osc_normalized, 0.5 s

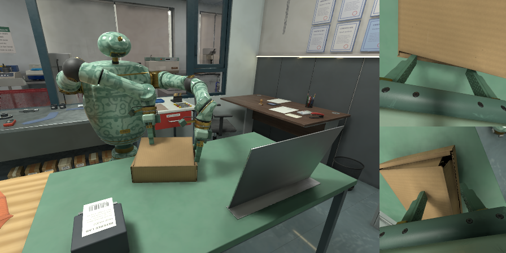R 480 78 115, 24 -1 -97, -90 38 -23, 67. L 630 227 87, -6 -14 -99, -90 44 -1, 99. Base. Camera 1273 -129 475, -84 42 -34, 45 90 1

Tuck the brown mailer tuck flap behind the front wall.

[-0.032, 0.013, -0.029, 0.042, 0.090, -0.001, -0.20, 0.000, 0.000, 0.000, 0.000, 0.000, 0.000, -0.81, 0.000, 0.000, 0.000]
